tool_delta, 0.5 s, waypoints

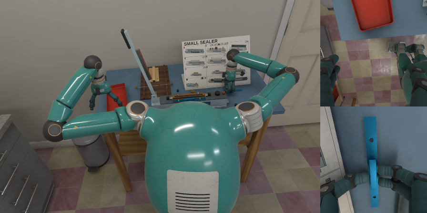R 359 818 1044, -2 100 -6, 6 -6 -100, 14, tips 0 -16 129, 12 14 130, -12 15 131. L -311 652 767, 0 100 0, 100 0 -8, 126, tips 0 75 145, 12 -74 147, -12 -74 147. Base. Camera 826, -5 66 75, 100 8 0

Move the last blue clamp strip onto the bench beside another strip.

R492507460500500500501t500499500i500500500m500500500 L500500500 B500500500
